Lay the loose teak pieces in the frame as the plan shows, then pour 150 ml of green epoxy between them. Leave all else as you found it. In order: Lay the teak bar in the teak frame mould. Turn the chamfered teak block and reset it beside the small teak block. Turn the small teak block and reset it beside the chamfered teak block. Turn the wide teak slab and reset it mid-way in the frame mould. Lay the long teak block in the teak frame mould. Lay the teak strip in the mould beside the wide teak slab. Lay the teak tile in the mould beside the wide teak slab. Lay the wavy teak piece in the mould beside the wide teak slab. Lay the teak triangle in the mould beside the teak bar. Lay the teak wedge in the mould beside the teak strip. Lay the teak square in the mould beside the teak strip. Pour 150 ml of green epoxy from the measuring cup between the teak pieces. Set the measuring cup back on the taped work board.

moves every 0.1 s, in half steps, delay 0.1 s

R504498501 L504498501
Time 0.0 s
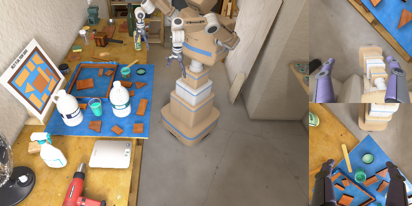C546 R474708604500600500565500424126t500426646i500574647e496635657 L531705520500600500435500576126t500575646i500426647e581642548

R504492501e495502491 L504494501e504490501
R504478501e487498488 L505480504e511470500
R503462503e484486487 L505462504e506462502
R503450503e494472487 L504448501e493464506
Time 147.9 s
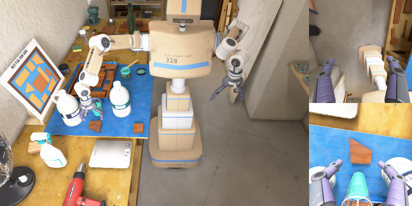C546 R404739453500600500400500496089t500447646i500552647e427643504 L588688440500600500400500502126t500575646i500426647e600626496

hold
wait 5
R502496505
hold
hold
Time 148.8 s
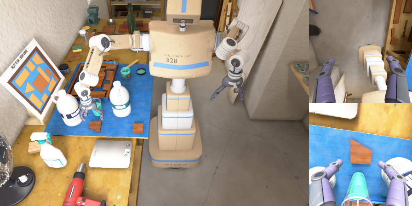C546 R404739454500600500400500496089t500447646i500552647e427643504 L588688440500600500400500502126t500575646i500426647e600626496

hold
R501522498
R499546497
R499552497
R502544501
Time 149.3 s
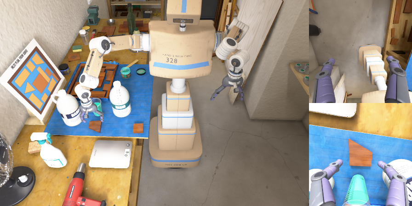C546 R403746453500600501400500496089t500447646i500552647e426649501 L588688440500600500400500502126t500575646i500426647e600626496

R503528503
R502516505
R503506503
hold
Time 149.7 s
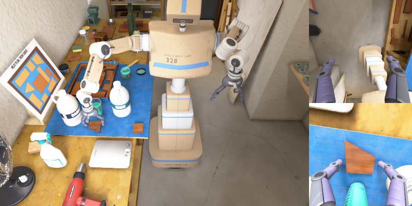C546 R403752453500600500400500496089t500447646i500552647e426652500 L588688440500600500400500502126t500575646i500426647e600626496

hold
hold
Rt500506500i500495500
hold
Ri500495500
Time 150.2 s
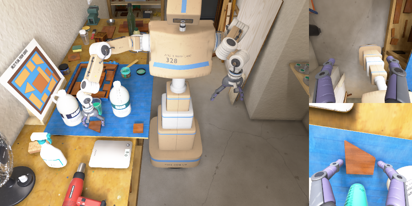C546 R403752453500600500400500496081t500451646i500549647e426652500 L588688440500600500400500502126t500575646i500426647e600626496

Ri500495500
Rt500501500i500495500
Rt500502500i500495500
Rt500503500i500495500
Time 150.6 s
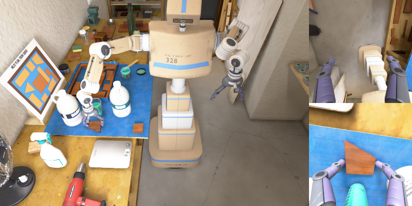C546 R403752453500600500400500496073t500454646i500543647e426652500 L588688440500600500400500502126t500575646i500426647e600626496

Rt500504500i500495500
Rt500503500i500494500
Rt500509500i500485499
Rt500515499i500477496
Rt500516499i500476496
R501492503t500518498i500475495
R501482503
R503468503
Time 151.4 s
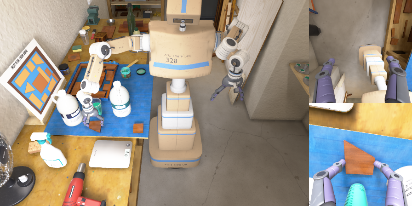C546 R403752453500600500400500496069t500455646i500541647e426651501 L588688440500600500400500502126t500575646i500426647e600626496

R503454503
R503442503
R503436503
R504424501
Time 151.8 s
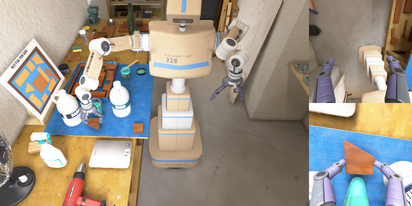C546 R403742453500600500400500496069t500455646i500541647e427644503 L588688440500600500400500502126t500575646i500426647e600626496

R503408503e516464509
R504408521e508456523
R506424554
R506450582
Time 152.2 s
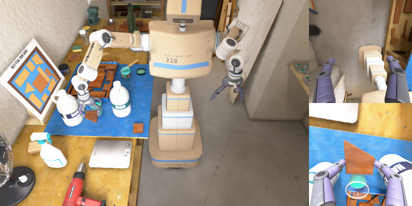C546 R404724455500600500400500496069t500455646i500541647e428632511 L588688440500600500400500502126t500575646i500426647e600626496

R508470598
R509482607
R508490609
R509492607
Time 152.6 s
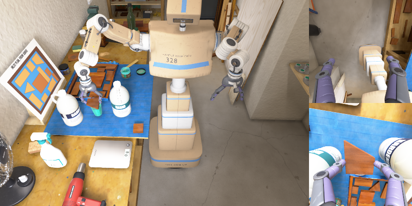C546 R405719476500600499400500496069t500455646i500541647e422624530 L588688440500600500400500502126t500575646i500426647e600626496

R511494608
R509496607
R508498609
R502502608
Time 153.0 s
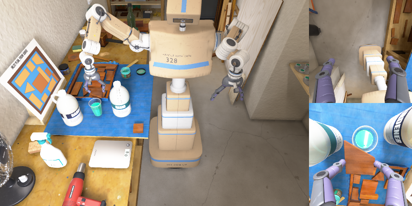C546 R406718498500600499400500496069t500455646i500541647e419621551 L588688440500600501400500502126t500575646i500426647e600626496

R496504606e491514591
R484508604e490524589
R468514595
R448522570
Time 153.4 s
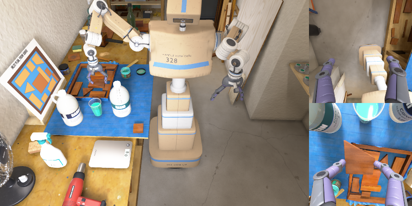C546 R404720520500600499400500496069t500455646i500541647e418625571 L588688440500600500400500502126t500575646i500426647e599626496

R431532533e511478457
R416536499e515460394
R412532478e498486383
R417530471e480518406
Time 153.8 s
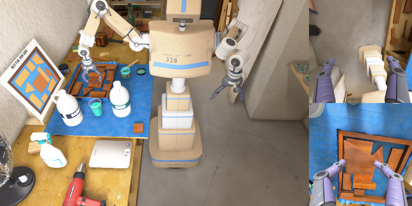C546 R389727525501600501400501496069t500455646i500541647e419621556 L588688440500600500400500502126t500575646i500426647e599626496

R432526475e475530434
R453518483e480528458
R474508490e488518476
R491502494
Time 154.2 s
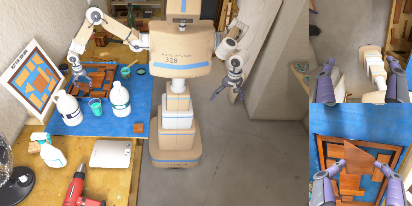C546 R375733520501600501400501496069t500455646i500541647e415626546 L588688440500600500400500502126t500575646i500426647e600626496

hold
hold
R502496501
hold
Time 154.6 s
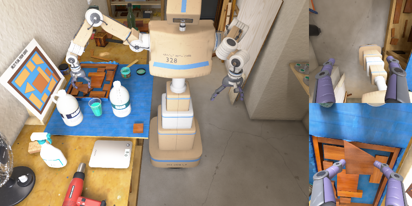C546 R375733519500600500400500496069t500455646i500541647e414627546 L588688440500600500400500502126t500575646i500426647e600626496

hold
hold
B500507499
B499516499
B499520499
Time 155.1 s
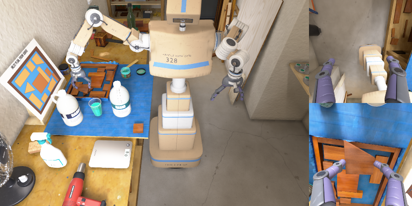C546 R377734520500600500400500496069t500455646i500541647e418626546 L590688440500600500400500503126t500575646i500426647e603626496

B499513499
hold
hold
hold
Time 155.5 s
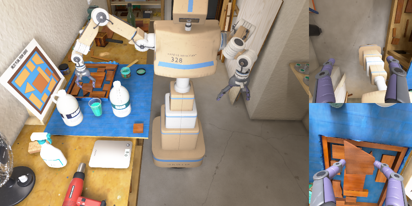C546 R381733520500600500400500496069t500455646i500541647e421627546 L595688440500600500400500503126t500575646i500426647e606626496

hold
hold
hold
hold
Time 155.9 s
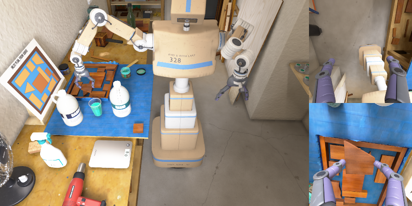C546 R381733520500600500400500496069t500455646i500541647e421626547 L595688440500600500400500503126t500575646i500426647e606626496

hold
hold
R501496509500514500500
R500494517500528500500
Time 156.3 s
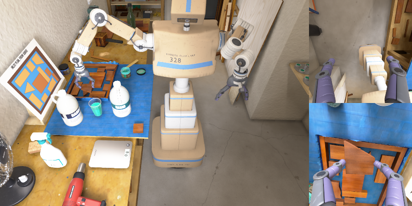C546 R381733521500600500400500500069t500455646i500541647e421627547 L594688440500600500400500503126t500575646i500426647e606626496

R497494523500542500500
R494494526500550500500
R493494527500552500500
R493494527500552500500
